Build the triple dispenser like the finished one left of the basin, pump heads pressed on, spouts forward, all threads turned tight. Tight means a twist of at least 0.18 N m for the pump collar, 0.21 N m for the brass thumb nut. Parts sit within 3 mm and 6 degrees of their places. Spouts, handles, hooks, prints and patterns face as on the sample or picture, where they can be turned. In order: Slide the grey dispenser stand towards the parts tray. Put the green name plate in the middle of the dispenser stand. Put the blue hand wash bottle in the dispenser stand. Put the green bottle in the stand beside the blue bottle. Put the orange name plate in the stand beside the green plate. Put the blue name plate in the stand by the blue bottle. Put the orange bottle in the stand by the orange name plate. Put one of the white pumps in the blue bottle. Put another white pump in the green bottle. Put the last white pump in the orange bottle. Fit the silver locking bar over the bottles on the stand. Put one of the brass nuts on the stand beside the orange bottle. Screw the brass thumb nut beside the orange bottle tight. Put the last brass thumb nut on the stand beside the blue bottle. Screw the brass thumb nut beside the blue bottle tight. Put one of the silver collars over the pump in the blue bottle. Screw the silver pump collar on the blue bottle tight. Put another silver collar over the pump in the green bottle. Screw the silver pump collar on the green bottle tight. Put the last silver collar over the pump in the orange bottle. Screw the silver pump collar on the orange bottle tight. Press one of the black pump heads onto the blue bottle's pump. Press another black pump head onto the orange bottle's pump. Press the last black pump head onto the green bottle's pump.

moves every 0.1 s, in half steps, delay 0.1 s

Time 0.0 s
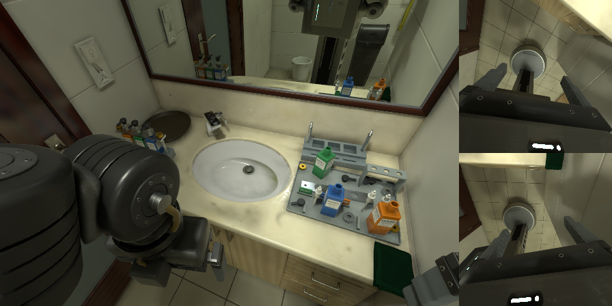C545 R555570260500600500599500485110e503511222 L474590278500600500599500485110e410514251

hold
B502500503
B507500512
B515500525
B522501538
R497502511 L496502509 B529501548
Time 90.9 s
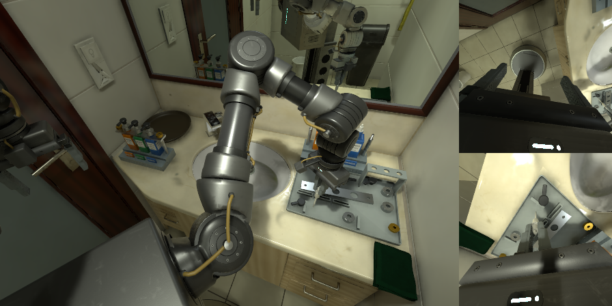C545 R558648349500600500456500590011e507553374 L394590328500600500584500554110e365514265

R500478500
R505462513
R510452535
R520442565
R529436589
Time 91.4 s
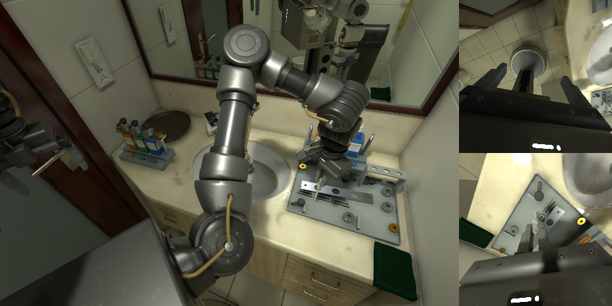C545 R559640354500600500456500590011e505549372 L394590328500600500584500554110e365514265

R536430606500498500500
R538428614
R538426614
R538426614
R537428612
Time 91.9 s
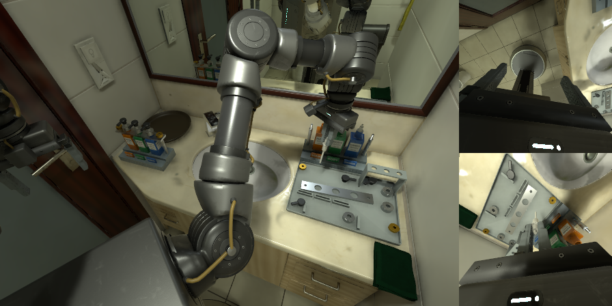C545 R568622381500600499455501590011e507541366 L394590328500600500584500554110e365514265

R539428616502498499500
R538432609
R536438601
R527458579
R516488550
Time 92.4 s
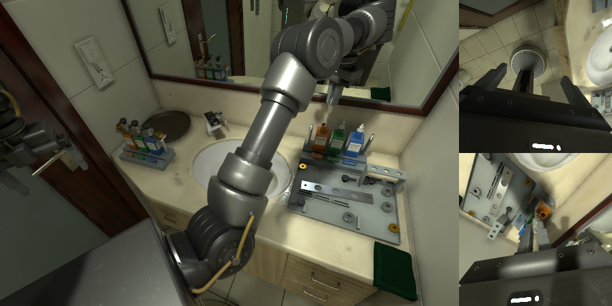C545 R577605408501600499455501589011e532542354 L394590328500600500584500554110e364514265

R506510527
R501516511
R499512503
hold
R501504497
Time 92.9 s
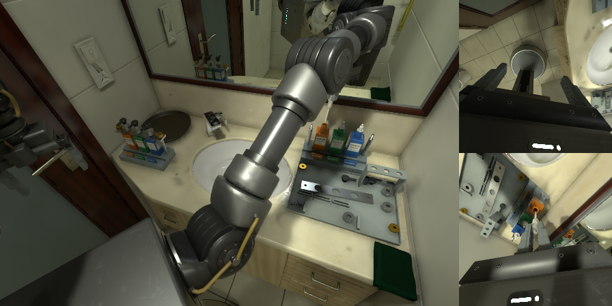C545 R579607413500600499455501589011e540549354 L394590328500600500584500554110e365514265

R500502500
hold
hold
hold
R499514498
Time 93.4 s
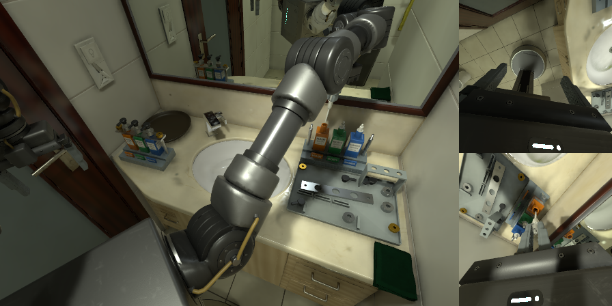C545 R579607413500600500455501589011e540549355 L394590328500600500584500554110e365514265

R499530498
R500542500
R500546500
R500550500
R500550500
